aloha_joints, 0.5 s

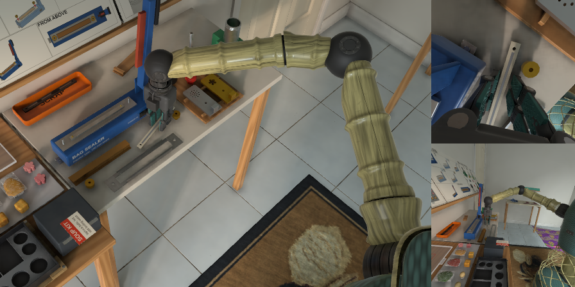R joints 118 51 50 89 108 74 118, 812 -408 19, 0 -1 -100, -100 -3 0, 25. Torso joints 454. Base. Camera 307 359 1172, 22 -55 -81, -86 -50 10
[2.063, 0.883, 0.878, 1.556, 1.884, 1.292, 2.064, 0.22, 0.454, 0.000, 0.000, 0.000]

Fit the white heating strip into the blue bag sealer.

[2.061, 0.883, 0.878, 1.553, 1.886, 1.292, 2.061, 0.09, 0.454, 0.000, 0.000, -0.001]
